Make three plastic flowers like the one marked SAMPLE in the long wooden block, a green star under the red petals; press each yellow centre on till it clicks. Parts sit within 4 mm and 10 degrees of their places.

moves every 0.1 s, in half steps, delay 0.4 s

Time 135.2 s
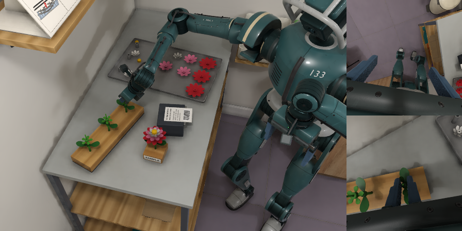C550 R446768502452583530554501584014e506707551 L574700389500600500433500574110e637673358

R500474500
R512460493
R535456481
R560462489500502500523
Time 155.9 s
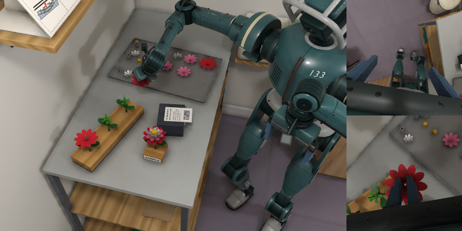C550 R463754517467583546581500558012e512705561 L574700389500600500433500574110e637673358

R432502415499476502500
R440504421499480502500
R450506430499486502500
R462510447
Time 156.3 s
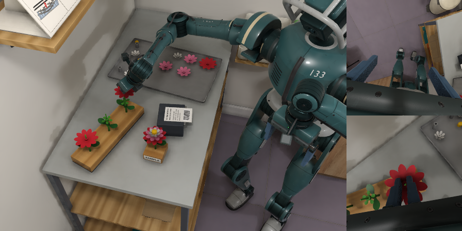C550 R445753498457583536564500577012e503711543 L574700389500600500433500574110e637673358

R474512461
R484510476
R491508487
R497506495
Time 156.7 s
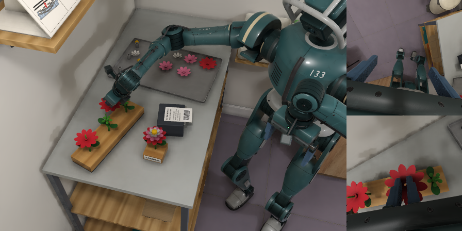C550 R434754483453583531555500584012e499713531 L574700389500600500433500574110e637673358

hold
hold
hold
hold
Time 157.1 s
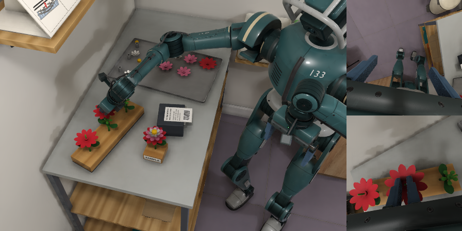C550 R430756477452582531554500584012e498714523 L574700389500600500433500574110e637673358

R500502500
R498504499
R498506499
R501508498
R500508500
R500510500
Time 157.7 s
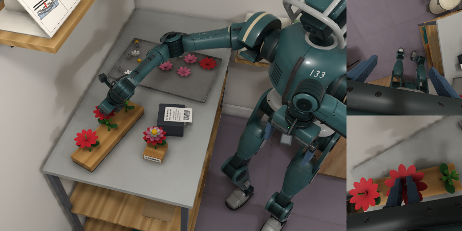C550 R430756477452582530554501584012e498714523 L574700389500600500433500574110e637673358

R500510500
R500512500
R500512500
R502512501
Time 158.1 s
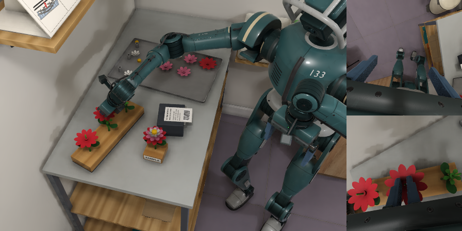C550 R430758477452582530554501584012e499715523 L574700389500600500433500574110e637673358

R500510500
R499510502
R500510500
R500510500
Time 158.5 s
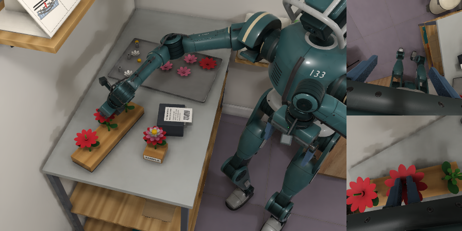C550 R430760477452582530554501584012e499716522 L574700389500600500433500574110e637673358

R500510500
R500510500
R500512500
R500510500
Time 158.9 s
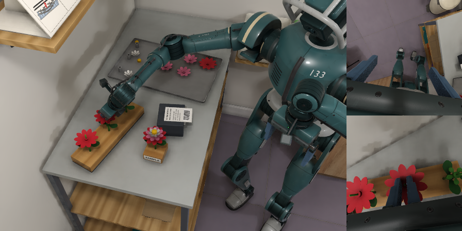C550 R430763477452582530554501584012e499717522 L574700389500600500433500574110e637673358

R500506500
hold
hold
hold
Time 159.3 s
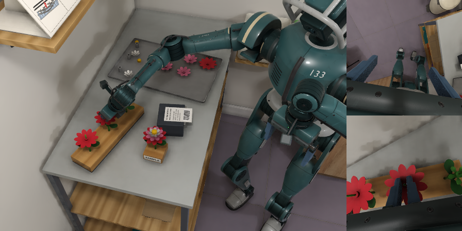C550 R430765477452582530554500584012e499718522 L574700389500600500433500574110e637673358

R500500500500500500515
R500500500500500500509
hold
hold
R500490500e497486503
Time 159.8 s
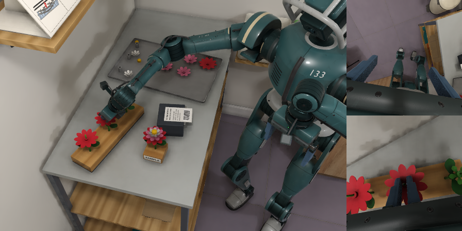C550 R430766477452582530554501584013e499718522 L574700389500600500433500574110e637673358

R500472500e496482505
R516458496
R543454488
R566462503500500500525
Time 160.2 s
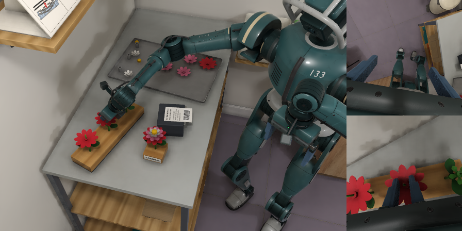C550 R430765477452583530554500584021e499717522 L574700389500600500433500574110e637673358

R576476538
R579492570501504498500
R579502585501512498500
R576506588501518498500
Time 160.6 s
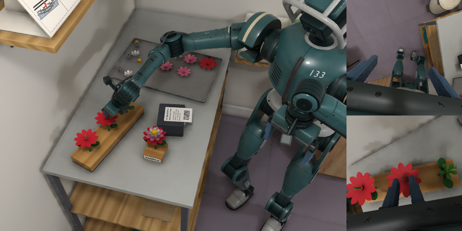C550 R436757475452582530554501584021e499715524 L574700389500600500433500574110e637673358

R576508588501524498500
R576510588501528498500
R578512588500530500500
R578512588500532500500
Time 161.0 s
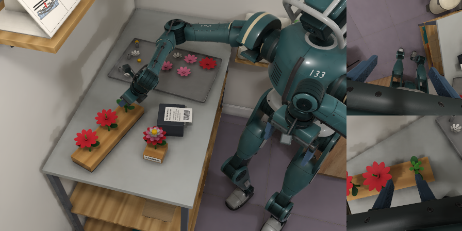C550 R453755490453582532558501581046e502713541 L574700389500600500433500574110e637674358

R578512588501534498500
R578512588501536498500
R580514589501538498500
R580516587501538498500
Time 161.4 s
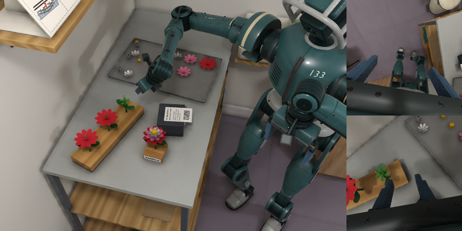C550 R469757508460582540573502568046e510708557 L574700389500600500433500574110e637674358

R579516585501538498500
R579516585500540500500
R579516583500540500500e556448536
R579518583501538498500e559452533
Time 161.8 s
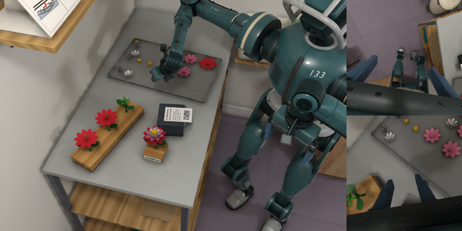C550 R487760529474583550590501544046e521696572 L574700389500600500433500574110e637674358

R580518581500536500500
R582520581500536500500
R581520579500534500500
R579524578501532498500e555456511
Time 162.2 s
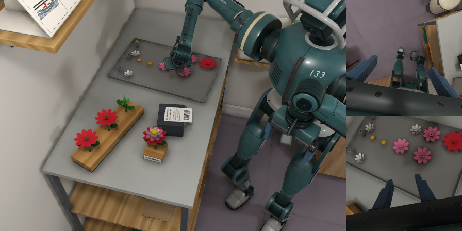C550 R502764545487583555598501521046e530687578 L574700389500600500433500574110e637673358

R577526578501530498500e550462507
R577530576500528500500e546466506
R578534574500526500500e535472502
R569540567500520500500e521484500
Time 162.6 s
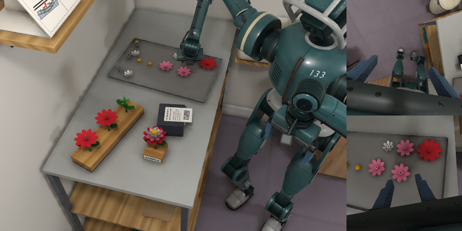C550 R519768562502583556600501495046e543675582 L574700389500600500433500574110e637673358

R558542557500514500500e508498500
R545540545500508500500e499508504
R531538530
R516532515
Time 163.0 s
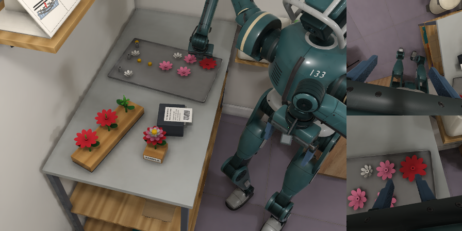C550 R536776579513583555597501475046e552668583 L574700389499600500433500574110e637673358

R505522504
R502512501
hold
hold
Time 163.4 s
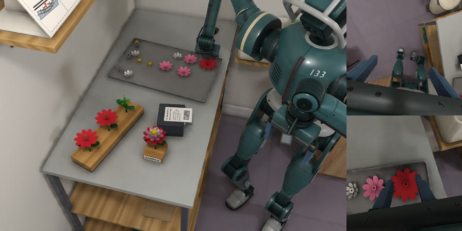C550 R544784587516583554596501470046e552670584 L574700389499600500433500574110e637673358

hold
R496514501500500500475
R493530502
R493536502
R496528501
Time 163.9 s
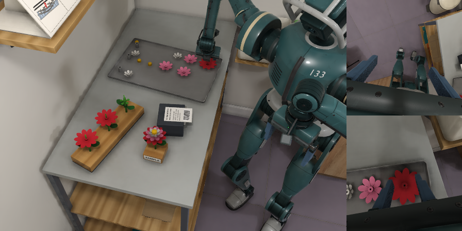C550 R544787587516583554596501471046e550672584 L574700389500600500433500574110e637673357

R500518500
R500510500
hold
hold
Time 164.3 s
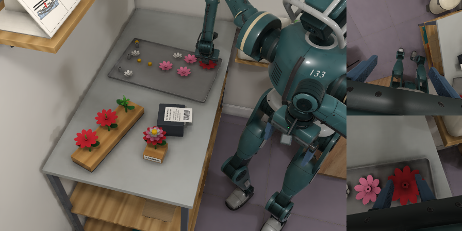C550 R543792588516583554596501471046e546676584 L574700389500600500433500574110e637673357

R500500500500500500479
hold
hold
hold
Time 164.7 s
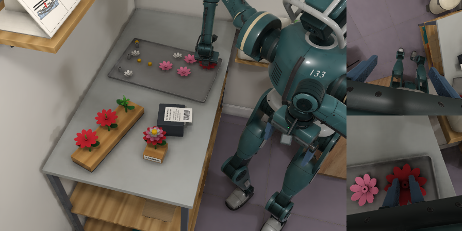C550 R543794588516583554596501471021e544678584 L574700389500600500433500574110e637673357

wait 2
R500486500
R498470499e528476504
R494452494500498500500e539464503
R486440485500494500500e539456497
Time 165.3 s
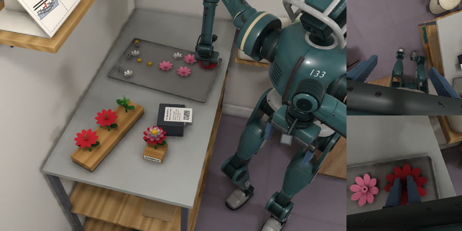C550 R543794588516583554596501471014e544679584 L574700389500600500433500574110e637673357

R465430471500488500500e533458493
R446428457501482498500e526468495
R433436444501474498500
R425446437500470500500
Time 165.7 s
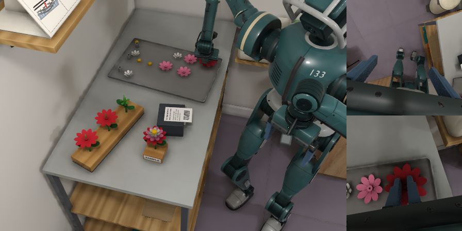C550 R543789587516583554596501471014e549674584 L574700389500600500433500574110e637673358

R422456432500468500500
R418462431500466500500e471524500
R417468431500464500500e464532502
R417472431500462500500e457536497
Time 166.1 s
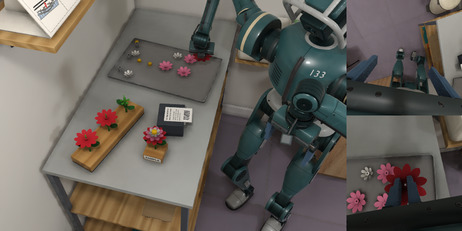C550 R532774578509583556599500484014e554667583 L574700389500600500433500574110e637673358

R418476431500462500500e452536494
R421480430500462500500e452540492
R421482430499464502500
R422484432499464502500
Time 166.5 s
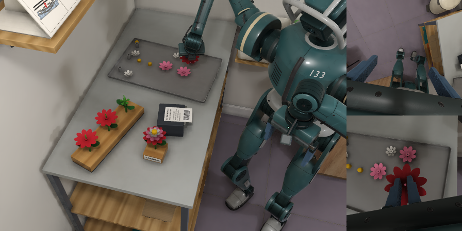C550 R516765564495583556600500508014e548670583 L574700389500600500433500574110e637673358

R420484432500462500500
R419486429500462500500
R417488429500464500500
R416490426499464502500
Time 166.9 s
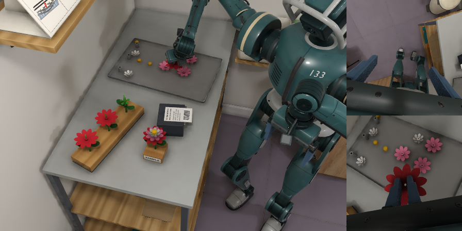C550 R499760549480583553594500535014e538679581 L574700389500600500433500574110e637674358

R414492424499464502500
R414492424499466502500
R414496424499470502500
R416498424499474502500
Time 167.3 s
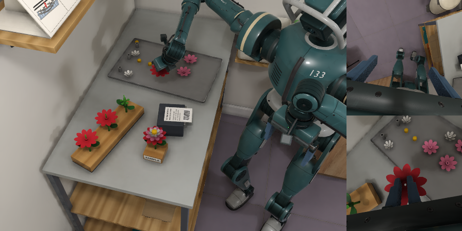C550 R479756532465583544579500562014e524691574 L574700389500600500433500574110e637673358

R425500431499478502500e460544446
R435502440499484502500
R449504455499492502500
R464508468
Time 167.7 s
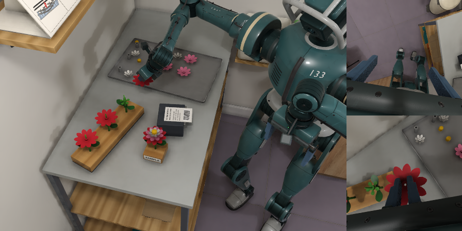C550 R463755518457583536564500577014e517701567 L574700389500600500433500574110e637673358

R477508480
R486508490
hold
hold
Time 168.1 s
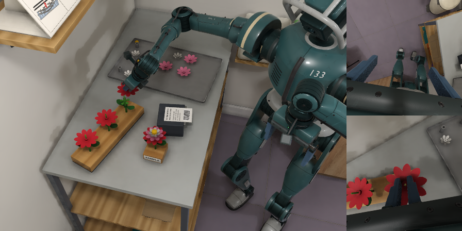C550 R450755505453583530555500584014e509710556 L574700389500600500433500574110e637673358

hold
R500502500
R500504500
R499506498
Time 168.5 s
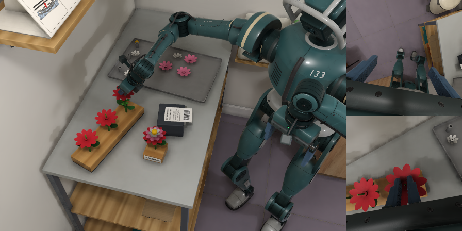C550 R446757502452583530555501584014e507712553 L574700389500600500433500574110e637673358

R499508498
R500510500
R500510500
R500510500
R500510500
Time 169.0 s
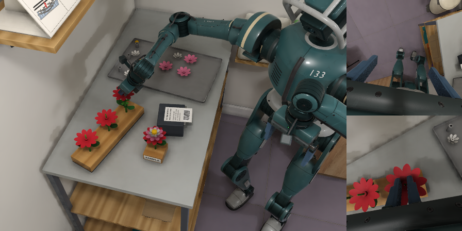C550 R446757502452583530555501584014e507712552 L574700389500600500433500574110e637673358

R500510500
R500510500
R500510500
R500510500
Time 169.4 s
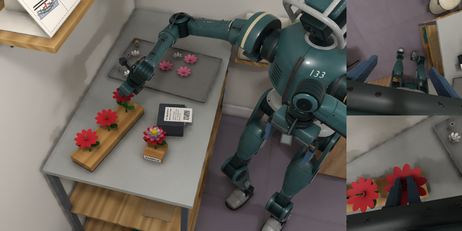C550 R446759502452583530555501584014e507713552 L574700389500600500433500574110e637673358

R500512500
R500512500
R500510500
R500510500
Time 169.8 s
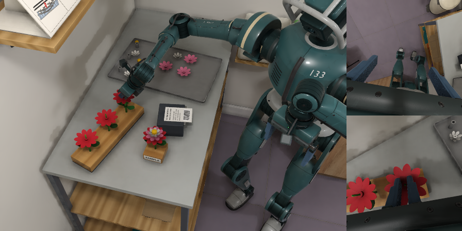C550 R446762502452583530555501584014e508713552 L574700389500600500433500574110e637673358

R500510500
R500510500
R500508500
hold
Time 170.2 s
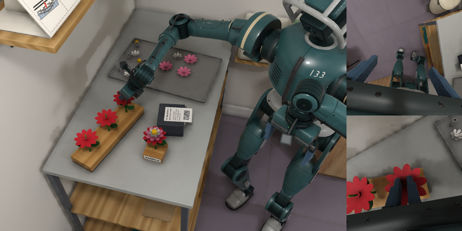C550 R446764502452583530555501584014e508714552 L574700389500600500433500574110e637673358

hold
hold
R500498500500498500514
R500498500500498500509
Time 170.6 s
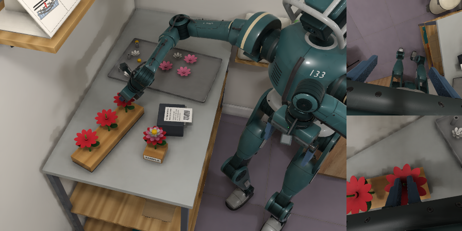C550 R446766502452583530555501584014e508715552 L574700389500600500433500574110e637673358

hold
hold
R499498502
R499484502
R505468497
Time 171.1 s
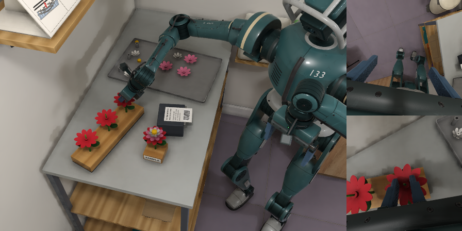C550 R446766502452583530554501584023e508714552 L574700389500600500433500574110e637673358

R524458489
R543456488500500500524
R551468524
R547484565
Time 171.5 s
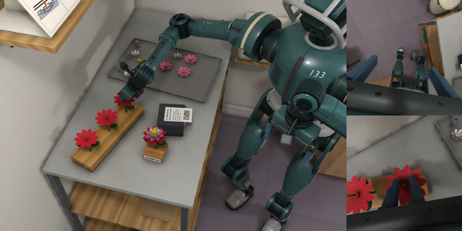C550 R446764502452583530554501584023e508714552 L574700389500600500433500574110e637673358

R542500590
R538508595
R535512596501498498500
R535514596
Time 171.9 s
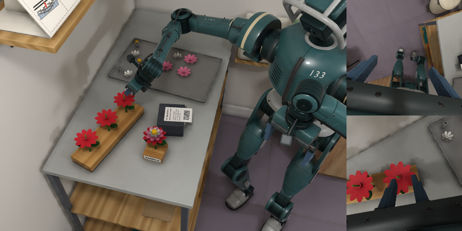C550 R455756504452582530554501584036e509710556 L574700388500600500433500574110e637673358

R536518595
R537520593500498500500e565430534
R537520593
R539522593498498499500
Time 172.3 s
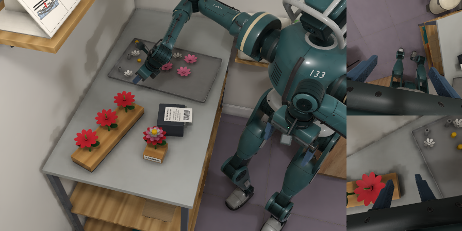C550 R463758525451582529553501585047e521695572 L574700389500600500433500574110e637673358

R539524591
R540526589501498498500
R540530588e545472510
R540534588500498500500
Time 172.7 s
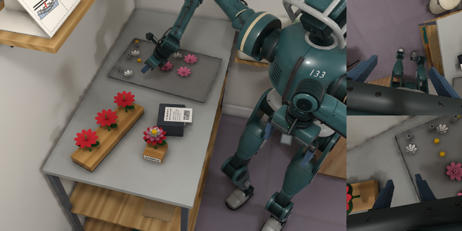C550 R470762544451582529552501586047e535680580 L574700389500600500433500574110e637673358

R539540585
R538544581500498500500
R534548567
R527550554
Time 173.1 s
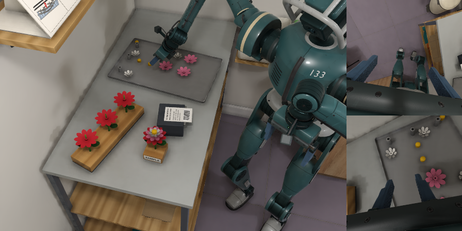C550 R480770566451583528550501586047e548669582 L574700389500600500433500574110e637673358

R517546534
R511540520
R506528508e500524508
R501516502
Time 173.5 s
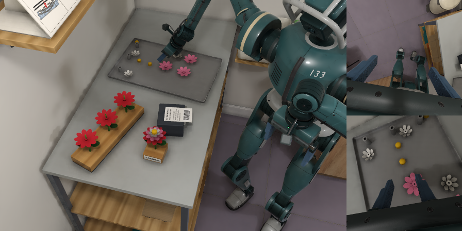C550 R487780581450583527549501587047e552671584 L574700389500600500433500574110e637673357

R500508500
hold
hold
hold
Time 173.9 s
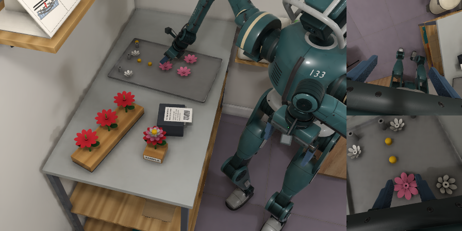C550 R488786584450583527550501587047e551676586 L574700389500600500433500574110e637673358

R501514498500498500473
R499530496
R499534498
R499528498
R500516500
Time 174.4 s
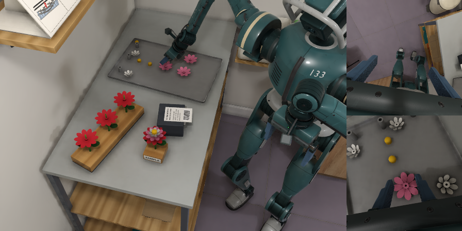C550 R488786583451583527549501587047e551677586 L574700389500600500433500574110e637673357

R502508501
R502504501
hold
hold
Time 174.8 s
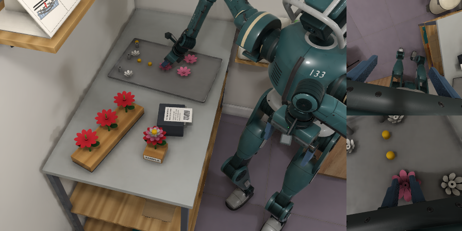C550 R488793583450583527549501587020e548682586 L574700389500600500433500574110e637673358

R500500500500500500481
hold
hold
hold
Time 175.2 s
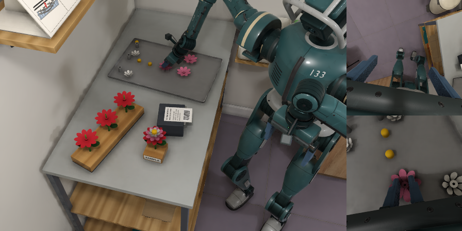C550 R488794583450582527549501587020e548682586 L574700389500600500433500574110e637673358

hold
hold
R498488499
R499472498
R496452493
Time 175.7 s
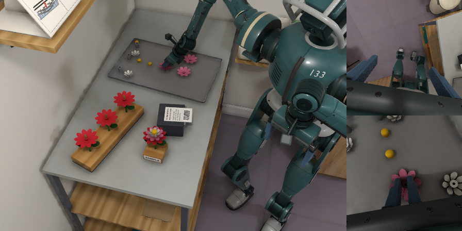C550 R488794583450582527549501587014e548682586 L574700389500600500433500574110e637673358

R490438484500498500500e519456493
R478428464500496500500e512454489
R465426443500494500500e501456484
R458434426500490500500e487468481
